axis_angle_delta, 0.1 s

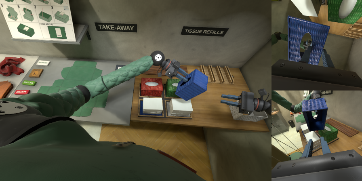R 580 -353 224, 14 93 -33, 99 -13 5, 26. L 652 -131 247, -12 -93 -35, 99 -11 -7, 36. Base. Camera 127 17 825, 51 16 -85, 30 -95 0

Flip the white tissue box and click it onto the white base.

right position: 1.8 -3.3 -1.6; rotation: -0.98 0.00 0.20 10.1
left position: -2.0 2.8 0.3; rotation: 0.98 0.05 0.21 9.6; gripper: 2.0
base: 0.0 0.0 0.0
